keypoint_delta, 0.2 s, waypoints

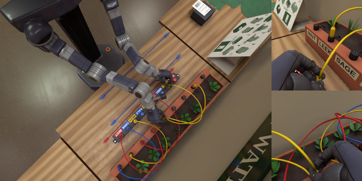R 179 939 34, 63 77 -7, -7 -3 -100, 0, tips 17 43 123, 23 51 124, 6 63 125, -10 42 56, -22 42 51. L 222 998 240, 32 78 -54, -87 1 -49, 0, tips 18 -44 122, 27 -58 127, 5 -44 120, -10 -41 63, -21 -40 57. Base. Camera 1932, 2 98 20, 100 -2 0

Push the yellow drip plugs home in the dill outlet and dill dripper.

R504499497492505506492507506t501517491i498496497m500486494r499500503l501499503 L502498497496505506496506506t498506501i498502498m501487504r500501501l500500501 B500500500
